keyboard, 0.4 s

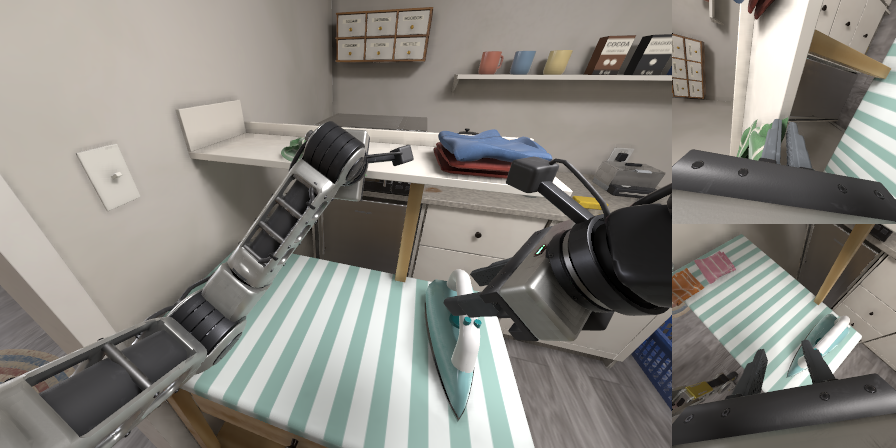R 164 229 218, -24 79 57, 77 -20 61, 49. L 48 182 495, 24 44 87, -12 90 -42, 9. Base. Head 12 32. Camera 1378, 0 52 85, 100 0 0

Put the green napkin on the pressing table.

L> r6 s1 x5
